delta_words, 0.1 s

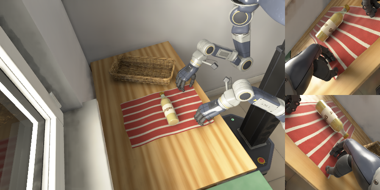R 146 820 756, -2 100 -1, -87 -2 -49, 37, tips 15 20 124, 21 71 126, 4 72 125, -12 70 122, -28 72 110. L 204 822 546, -3 100 0, 100 3 -1, 24, tips 16 -31 122, 21 -68 124, 4 -72 124, -12 -69 122, -27 -71 109. Base. Camera 1685, -9 75 66, 99 12 0

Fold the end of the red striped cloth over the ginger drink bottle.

R left 3 down 3 near 2 close 8t501508499i500496499m500498500r500496500l500496500 L left 3 down 1 tipaway 0 close 1t499505502i500499501m500502501r500502500l500501500 B500500500
